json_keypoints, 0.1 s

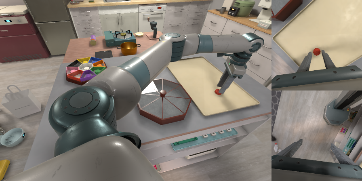R 438 -395 294, 0 0 -100, 0 100 0, 128. L 763 306 45, 0 0 -100, 69 72 0, 45. Base. Head 62 44. Camera 94 72 532, 33 63 -70, 88 -47 0
{"right": {"points": [437.7, -395.3, 413.8, 437.5, -469.2, 293.7, 437.5, -321.2, 293.9]}, "left": {"points": [763.0, 306.0, 164.7, 785.6, 329.1, 44.6, 740.8, 282.0, 44.7]}, "base": [0.0, 0.0, 0.000], "head": [1.083, 0.770]}

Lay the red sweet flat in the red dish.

{"left": {"points": [763.3, 306.0, 152.4, 785.9, 329.1, 32.3, 741.1, 282.1, 32.4]}, "base": [-0.1, 0.1, 0.000]}
